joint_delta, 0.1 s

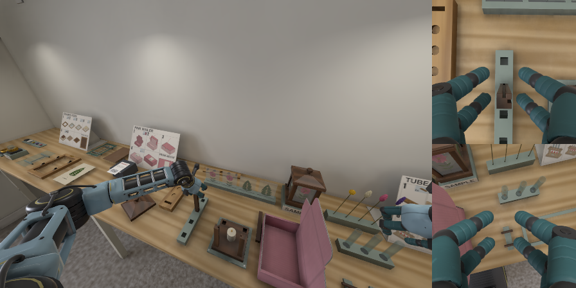R joints 62 73 -50 118 -114 89 -37, 506 -341 1140, 45 -11 -88, -24 -97 0, 23, tips 19 -19 131, 19 20 131, -19 20 131, -19 -20 131. L joints 55 60 -67 102 -126 66 -46, 558 290 975, 44 0 -90, 0 -100 0, 32, tips 19 24 131, 19 -24 131, -19 -25 131, -19 24 131. Torso joints 797. Base. Head 21 30. Camera 138 32 1522, 81 31 -51, 35 -94 0

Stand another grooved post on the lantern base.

R500500500500500500500501t500500500i500500500m500500500r500500500 L500499500499499499499497t500497500i500503500m500503500r500497500
